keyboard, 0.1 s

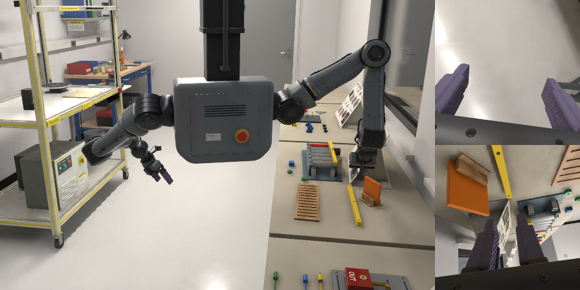R 574 639 1609, 13 71 70, -98 0 19, 25. L -268 806 1915, 47 85 25, 68 -16 -72, 94. Base. Camera 1657, 0 31 95, 100 0 0

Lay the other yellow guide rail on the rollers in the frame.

R> f12 z11
